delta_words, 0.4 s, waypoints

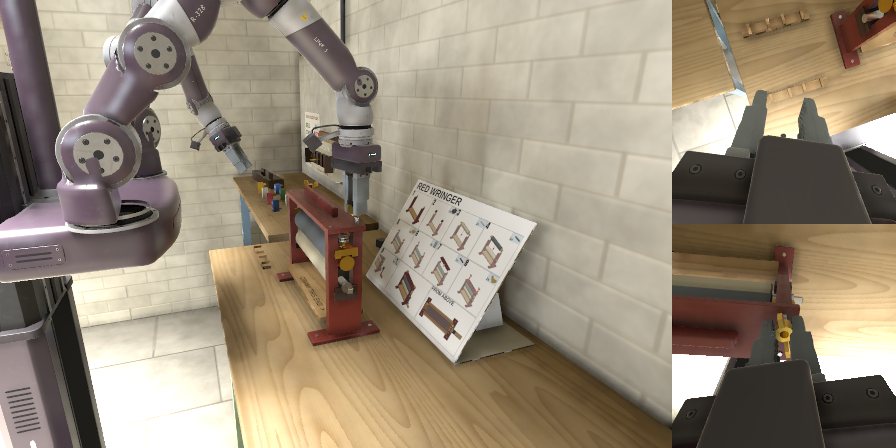R 37 219 796, 1 100 1, 57 0 -82, 17. L -281 223 1280, 54 84 -8, -13 0 -99, 34. Base. Camera 499, 0 30 95, 100 1 0

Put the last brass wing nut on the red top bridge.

R down 10 close 9 L right 0 B500500500
